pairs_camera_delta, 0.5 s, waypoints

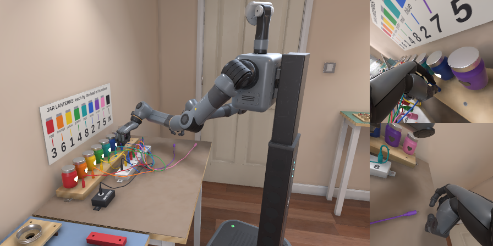R -44 73 1562, -1 95 31, -73 -22 65, 8, tips 17 29 108, 25 63 109, 6 44 75, -13 40 67. L -330 118 1401, -10 97 23, 71 -10 70, 0, tips 24 -45 121, 25 -63 123, 6 -35 75, -12 -33 68. Base. Camera 617, 1 -95 -31

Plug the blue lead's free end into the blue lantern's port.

R: position x=-2 y=+1 z=+0 rotation rx=+0.0 ry=+0.1 rz=-0.2 grip=+1 thumb thumb_x=+0 thumb_y=-1 thumb_z=+0 index index_x=+0 index_y=+1 index_z=+0 middle middle_x=+0 middle_y=+0 middle_z=-1 ring ring_x=+0 ring_y=+0 ring_z=+0 | L: position x=+0 y=+2 z=-2 rotation rx=+0.2 ry=+0.2 rz=-1.0 thumb thumb_x=+1 thumb_y=-7 thumb_z=-3 index index_x=-1 index_y=+8 index_z=-2 middle middle_x=+0 middle_y=+0 middle_z=+0 ring ring_x=+0 ring_y=+0 ring_z=+0 | base forward=+0 left=+0 turn_left=+0.0
